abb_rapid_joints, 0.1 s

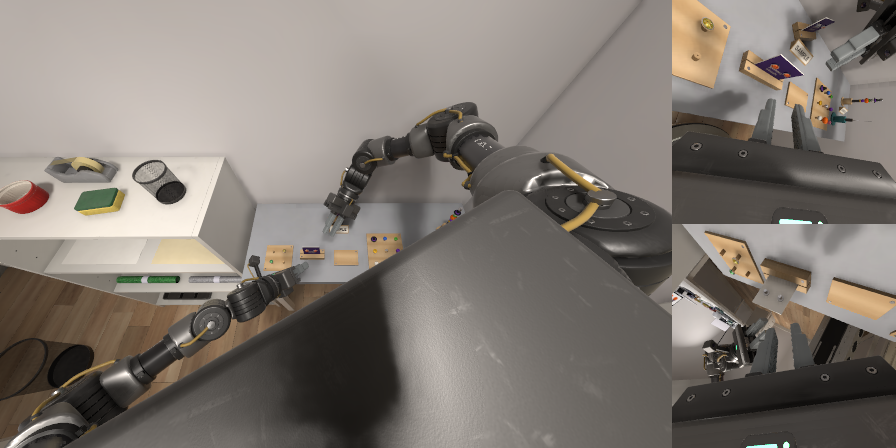R joints 65 40 -106 78 -42 40 -35, 430 -193 118, -34 73 -59, -39 -68 -62, 18. L joints 30 26 -84 105 -10 -30 -86, 371 -57 98, 29 -75 -59, -37 -66 66, 22. Torso joints 910. Base. Head -30 60. Camera 108 -33 789, 43 -25 -87, -50 -87 0
T_ROB_R: MoveAbsJ [64.8,39.7,-106.4,77.6,-41.7,40.4,-35.0], vmax, fine, tool0;
T_ROB_R: g_MoveTo 18.5;
T_ROB_L: MoveAbsJ [29.9,25.6,-83.7,104.5,-10.0,-29.7,-86.4], vmax, fine, tool0;
T_ROB_L: g_MoveTo 22.1;
Set_torso [909.7];
Set_base [0.0,0.0,0.0];
Set_head [-30.0,59.9];

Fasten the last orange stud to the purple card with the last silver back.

T_ROB_R: MoveAbsJ [65.0,40.1,-106.4,78.0,-41.9,40.6,-35.0], vmax, fine, tool0;
T_ROB_L: MoveAbsJ [30.0,26.2,-83.6,105.4,-10.3,-29.8,-86.1], vmax, fine, tool0;
Set_base [0.1,0.0,0.0];
